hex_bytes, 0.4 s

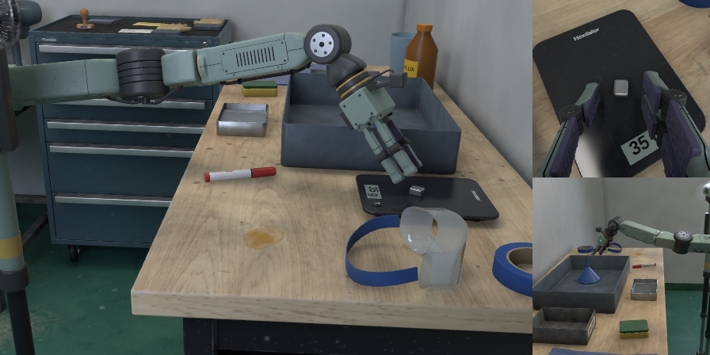R 248 371 1014, 56 75 -36, -52 -3 -86, 44. Camera 439, 1 37 93, 100 -3 0

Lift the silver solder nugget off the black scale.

7F77F59517F981281AAF8
